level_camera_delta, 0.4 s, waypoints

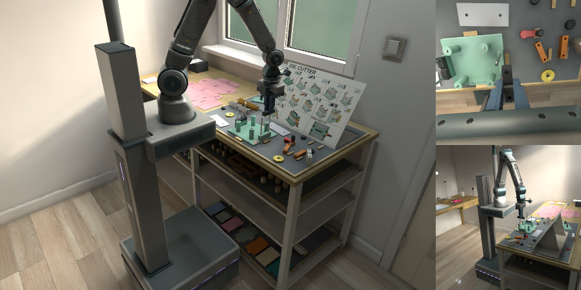R 208 559 1199, 0 100 -1, 62 0 -79, 15. Base. Camera 738, -1 52 85, 100 2 0

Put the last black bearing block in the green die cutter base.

R493503518501501500485 B500500500
